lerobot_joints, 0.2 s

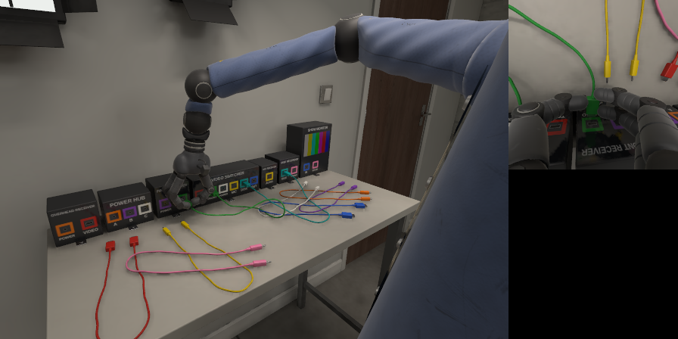R joints 104 25 -113 96 -62 10 73, 818 -29 42, 6 16 -98, 1 99 16, 11, tips 0 -19 158, 15 10 159, -15 18 160. Torso joints 659. Base. Camera 82 250 423, 77 -55 -33, -58 -81 0
{"j1.pos": 104.4, "j2.pos": 24.9, "j3.pos": -113.0, "j4.pos": 96.3, "j5.pos": -61.8, "j6.pos": 10.5, "j7.pos": 73.1, "grip.pos": 7, "thumb_x.pos": 0.0, "thumb_y.pos": -19.4, "thumb_z.pos": 158.1, "index_x.pos": 15.2, "index_y.pos": 9.9, "index_z.pos": 159.4, "middle_x.pos": -15.2, "middle_y.pos": 17.8, "middle_z.pos": 160.1, "t1.pos": 658.8, "forward.pos": 0.0, "left.pos": 0.0, "turn_left.pos": 0.0}

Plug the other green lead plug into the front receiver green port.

{"j1.pos": 104.2, "j2.pos": 24.4, "j3.pos": -113.0, "j4.pos": 94.8, "j5.pos": -61.8, "j6.pos": 11.0, "j7.pos": 72.3, "grip.pos": 0, "thumb_x.pos": 0.0, "thumb_y.pos": -6.3, "thumb_z.pos": 150.8, "index_x.pos": 15.2, "index_y.pos": -0.7, "index_z.pos": 153.9, "middle_x.pos": -15.2, "middle_y.pos": 4.9, "middle_z.pos": 154.0, "t1.pos": 658.8, "forward.pos": 0.0, "left.pos": 0.0, "turn_left.pos": 0.0}
